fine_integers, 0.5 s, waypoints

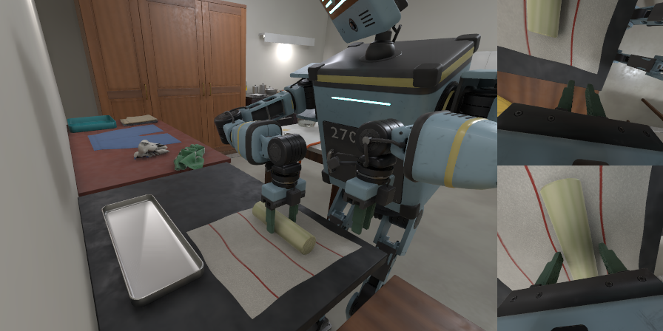R 392 -14 33, 0 1 -100, -100 2 0, 68. L 308 154 89, -1 0 -100, -100 1 1, 22. Base. Camera 794 375 422, -55 -75 -38, -81 59 1
39244,-1378,3300,-21950,22443,111,6797,30835,15412,8934,22126,-22238,-72,2199,0,0,0

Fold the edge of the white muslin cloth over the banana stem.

33735,-7935,7625,-22040,22530,401,2234,30428,14424,8509,22136,-22237,-69,2199,13,-7,0
